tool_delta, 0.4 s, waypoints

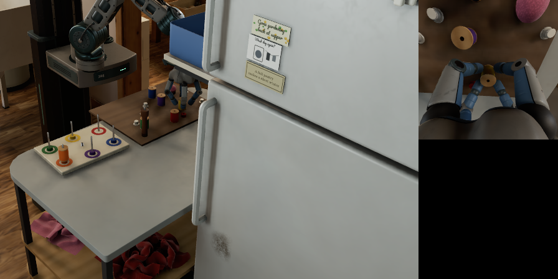R -37 947 1745, 0 100 0, 99 0 10, 37, tips 0 -27 157, 29 0 157, 0 29 157, -28 0 158. Camera 988, 4 54 84, 100 -7 0

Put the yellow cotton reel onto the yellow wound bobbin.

R500500500500500500487t500507500i495500500m500493500r509500500
